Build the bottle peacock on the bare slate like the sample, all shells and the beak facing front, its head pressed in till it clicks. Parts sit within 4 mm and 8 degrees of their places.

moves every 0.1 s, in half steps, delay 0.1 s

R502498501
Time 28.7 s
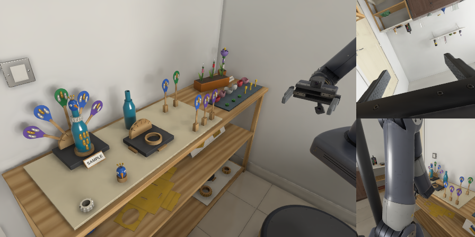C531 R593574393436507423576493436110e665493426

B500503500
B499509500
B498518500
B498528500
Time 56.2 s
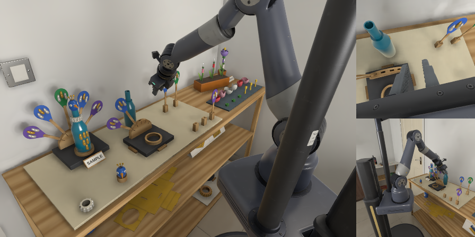C531 R481603476473582551564476573028e548502403

R554504589492500508500
R552504588492500508500
R551508590490498509500
R548512589490498509500
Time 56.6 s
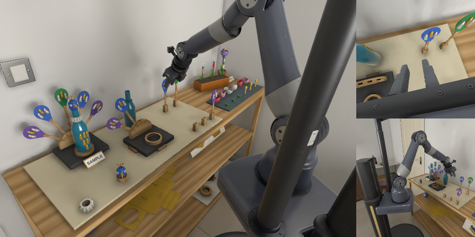C531 R494604498466583544565487575028e553506416

R546514589492500508500
R544518590492500508500
R536528590491500506500
R527538588491500506500
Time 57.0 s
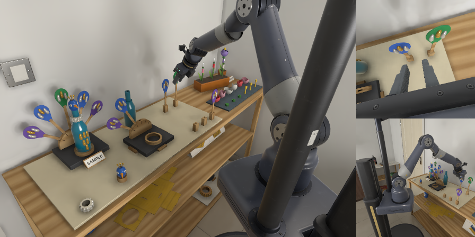C531 R503609518461584538566496575028e556515431

R510546570495500505500
R495552553
R484550535501500502500
R481544522
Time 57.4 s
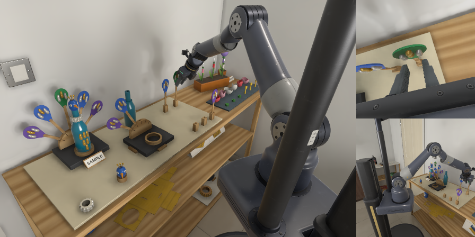C531 R502620531459584535565500576028e554528442

R481536515
R486530510
R493516506
hold
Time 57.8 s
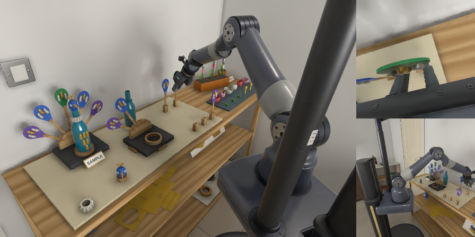C531 R499627533459584535565500576028e552533445

hold
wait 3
R501496498
hold
R501496498
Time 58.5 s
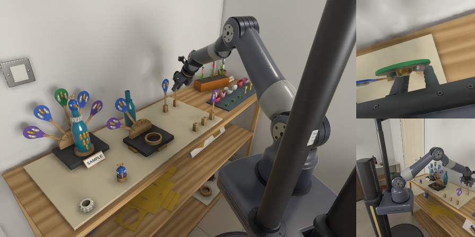C531 R499626533459584536565500576028e552533446

hold
hold
R502498499500500500472
hold
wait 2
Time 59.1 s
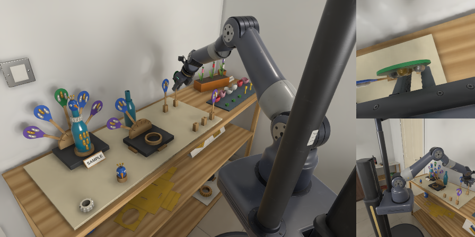C531 R499626533459584535565500576015e552533446

R501498498
hold
R501492498
R501470498
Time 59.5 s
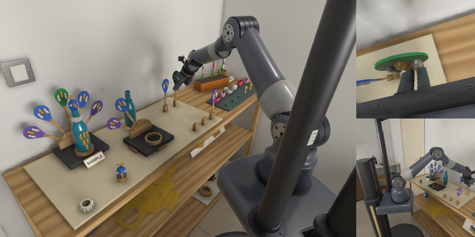C531 R499626533459584536566500576008e552533445

R501446498
R501428496
R498422486
R492426461
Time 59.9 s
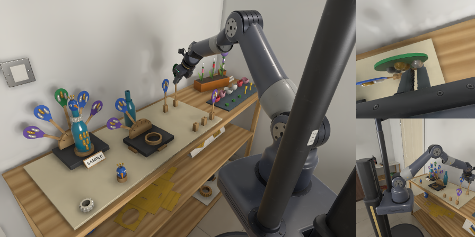C531 R499612532459584536565500576008e554526441

R484438432
R472450410
R462464402
R453472399
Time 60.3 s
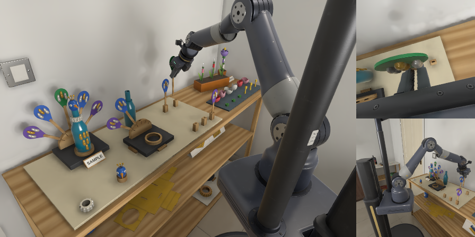C531 R493602515459584536566500575008e553514428

R449476402498500499500
R445480403
R444482403
R442484404
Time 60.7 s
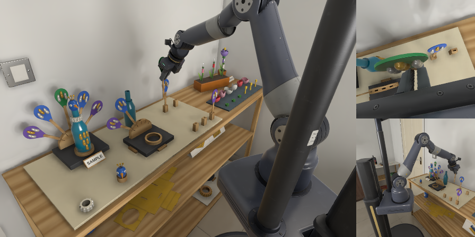C531 R482598497460584535566500575008e551508418

R440488406
R437492403
R442496406498498501500
R445504407
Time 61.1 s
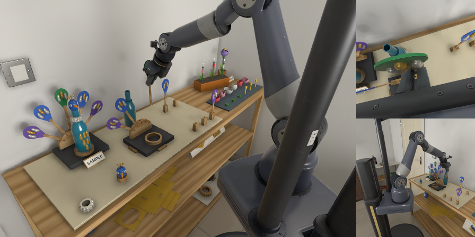C531 R467596474460585535566500576008e547504405

R453514417
R471524444
R488526470
R497516490500500500500
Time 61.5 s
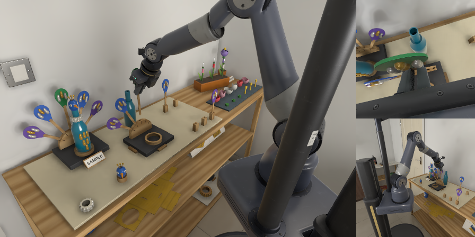C531 R460600462460585535565500576008e543504401

hold
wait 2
R504500499
R505504497501500502500
R505508497501502504500
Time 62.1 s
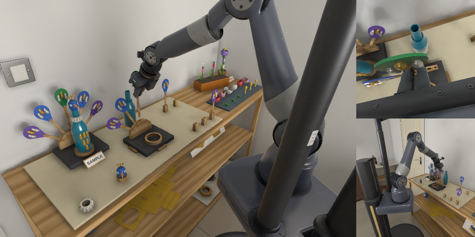C531 R460601461460585535565500576008e542505401

R505508497
R505508497501500502500
R504510499
R504510499
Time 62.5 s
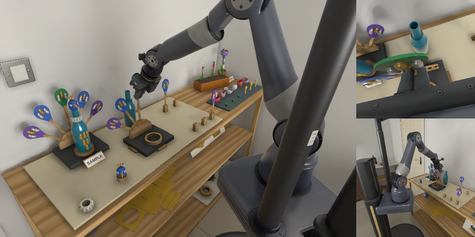C531 R460603460459584536566500575008e542505401

R502510499
R502510499
R502510499
R502508499
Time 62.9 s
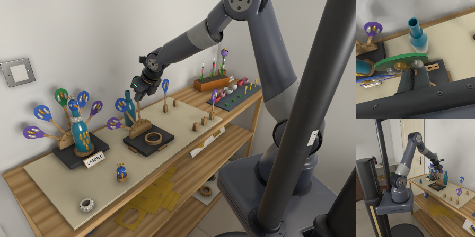C531 R460606460459584536566500575008e541506402

R502510499
R502510499
R504510499
R504510499
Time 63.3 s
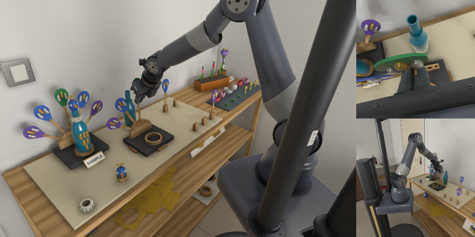C531 R460609460459584536566500575008e540506403

R502510499
R502510499
R502508499
R504508499
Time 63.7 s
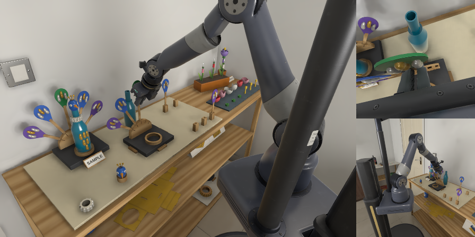C531 R460611460459584536566500575008e539507404

R504506499
hold
hold
R502500499500500500510
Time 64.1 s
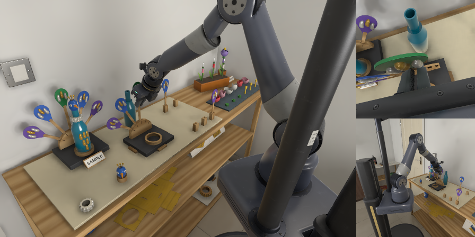C531 R460612460458584536566500575008e538508404

R502500499500500500505
hold
hold
hold
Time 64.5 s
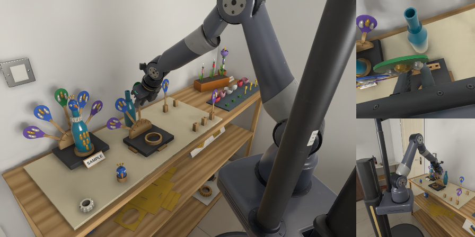C531 R460612460459584536566500575018e538508404

hold
hold
hold
R506494498
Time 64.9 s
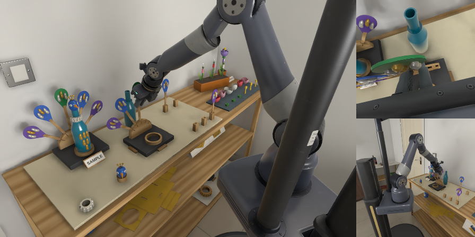C531 R460612460459584536566500575013e538508404

R511484493
R515472488
R519464485
R519464485
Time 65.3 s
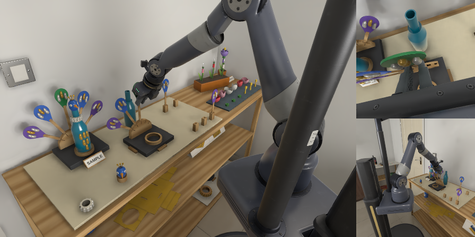C531 R463608458458584536566500575013e542505401

R517466485
R513474488
R509486496
hold
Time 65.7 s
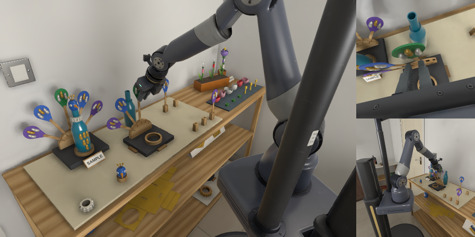C531 R465602456458584536566500575013e546502398

hold
hold
hold
R520504511500500500514
R538512527
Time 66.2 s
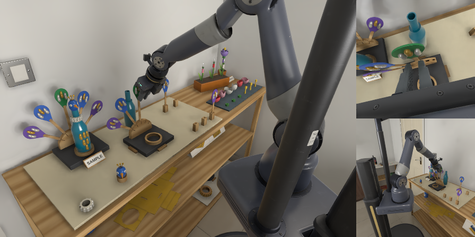C531 R465602456458584536566500575014e546502398

R558518547
R566520563
R563520581
R552518588
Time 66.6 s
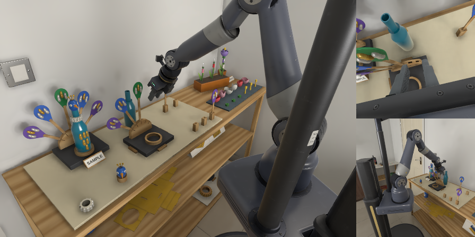C531 R478607467458584536566501575027e549502403

R541516593
R534516599502500499500
R528518598
R526520599
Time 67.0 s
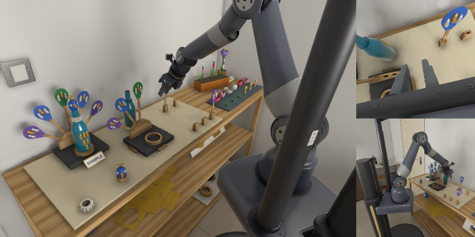C531 R486611488458584536566501576027e550506414

R525526595
R523534589
R513544573499500498500
R502550553
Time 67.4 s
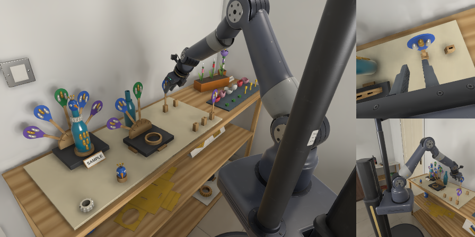C531 R490618508458584535565501576027e550516428

R491550536502500499500
R485542521
R481536513
R485530512
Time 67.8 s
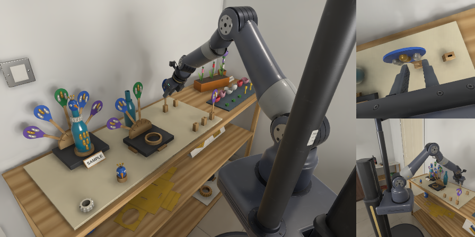C531 R487629516459584535565500576027e545527438

R493518506
hold
R501496498
hold
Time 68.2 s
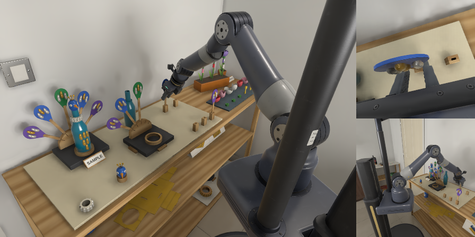C531 R486632517459584536565500576027e544529439

R502498499500500500472
hold
hold
hold
hold
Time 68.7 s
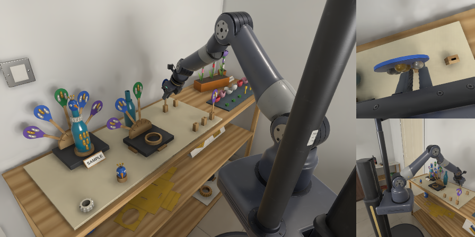C531 R486632517459584535565500576009e544530439

hold
R501494498
R501476498
R502454499
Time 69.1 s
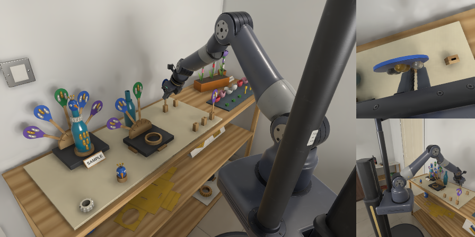C531 R486631517459584535565500576008e544529438

R501432498
R501418496499500502500
R497408482493500506500
R495406464488498509500
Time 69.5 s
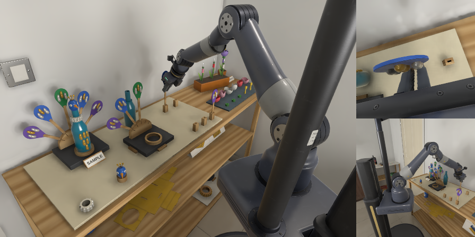C531 R486618516459584535565501576008e547523435

R488418439483498513500
R484438422481500515500
R478454409481500515500
R476472401481500515500
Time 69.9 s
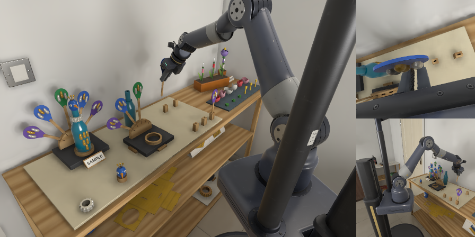C531 R482600502450583525564517575008e552511423

R475488397481500515500
R474508401483498513500
R471532413483498513500
R471550427485500512500
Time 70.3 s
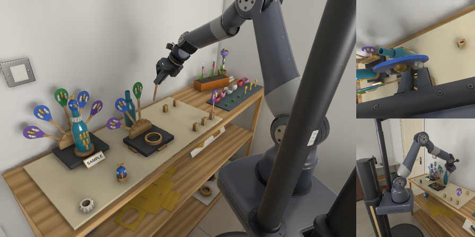C531 R477599484442580515562531572008e553506416

R479552452490500509500
R489540474495500503500
R497522490
hold
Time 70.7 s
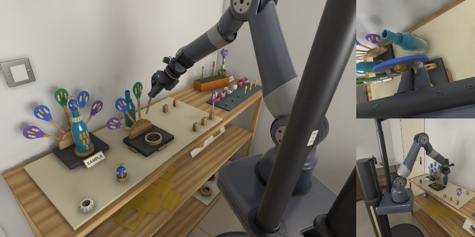C531 R472610472438578509560541569008e549509417

R502498499
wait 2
R499500498
R497504495
R495508495
